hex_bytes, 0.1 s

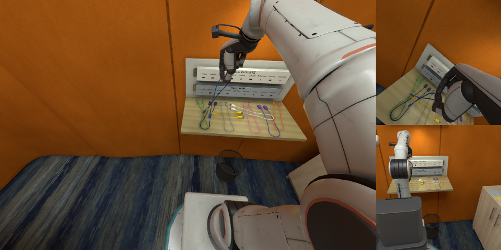R 160 282 524, 0 100 0, -3 0 100, 0, tips 25 58 155, 27 74 157, 9 64 89, -14 61 79, -31 59 72. Base. Camera 1418, 0 74 67, 100 0 0

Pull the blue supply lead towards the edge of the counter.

7FE82D7757F57FE868FFB800800800800800800800800800800800800800800800800800800
